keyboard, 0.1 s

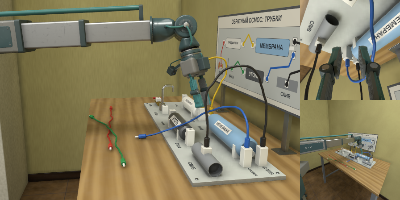R 161 204 869, 24 94 -23, 69 0 73, 27. Base. Camera 1209, 0 22 97, 100 -1 0

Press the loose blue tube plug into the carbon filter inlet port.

> a11 w11 i2 q2 j3
